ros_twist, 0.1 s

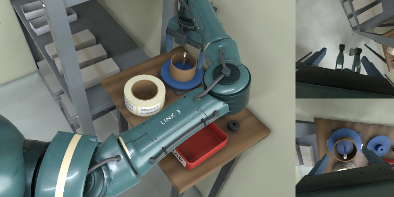R 533 -381 94, 0 0 -100, -49 -87 0, 104. L 388 152 269, 0 0 -100, 0 -100 0, 110. Base. Camera -138 -362 712, 62 9 -78, 15 -99 1

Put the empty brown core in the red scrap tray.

right_twist: {linear: {x: 0.000, y: 0.002, z: -0.077}, angular: {x: 0.00, y: 0.00, z: 0.00}}
right_gripper: {position: 0.104}
left_twist: {linear: {x: 0.000, y: 0.000, z: 0.000}, angular: {x: 0.00, y: 0.00, z: 0.00}}
left_gripper: {position: 0.110}
cmd_vel: {linear: {x: 0.000, y: 0.000}, angular: {z: 0.00}}
